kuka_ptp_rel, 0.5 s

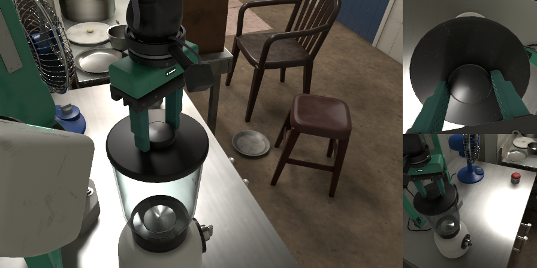R joints 52 -15 102 93 -171, 171 -219 383, 0 0 -100, -88 -48 0, 51. Camera 58 -598 724, 32 68 -66, 92 -39 6

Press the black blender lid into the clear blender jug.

PTP_REL {A1 0.00, A2 0.29, A3 -2.75, A4 2.35, A5 0.01}
GRIP(61.8)
